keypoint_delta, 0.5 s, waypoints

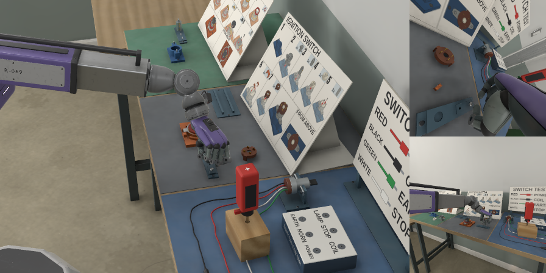R -17 1123 1424, -18 96 -23, 78 0 -63, 2, tips 17 33 104, 18 63 104, 6 36 87, -9 31 78, -19 32 70. Base. Camera 1153, -2 58 81, 100 3 0

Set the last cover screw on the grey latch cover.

R499520500503500497497500502t500500499i500500500m500500500r500500499l500500500 B500500500
